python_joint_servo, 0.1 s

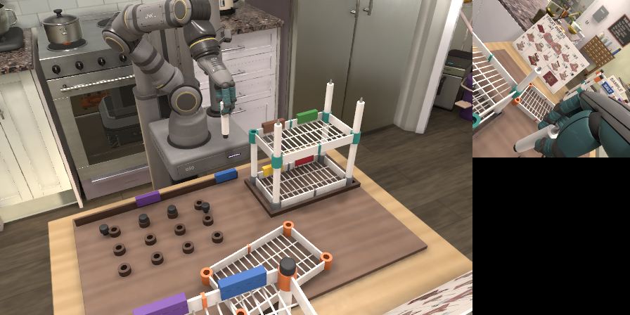R joints 101 39 128 100 -45 70 23, 435 -20 268, 0 0 -100, 100 5 0, 8, tips 12 27 105, 21 48 106, 5 48 105. Torso joints 475. Base. Camera 1136 -308 663, -75 33 -57, 43 90 -3
arm.servo_j([1.769, 0.676, 2.231, 1.751, -0.781, 1.215, 0.405])
arm.gripper.move(0.008)
arm.move_thumb(0.012, 0.027, 0.105)
arm.move_index(0.021, 0.048, 0.106)
arm.move_middle(0.005, 0.048, 0.105)
torso.move(0.475)
base.move(0.000, 0.000, 0.000)

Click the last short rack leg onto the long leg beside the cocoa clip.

arm.servo_j([1.697, 0.625, 2.293, 1.750, -0.736, 1.222, 0.438])
arm.gripper.move(0.000)
arm.move_thumb(0.015, 0.044, 0.099)
arm.move_index(0.018, 0.038, 0.102)
arm.move_middle(0.005, 0.040, 0.101)
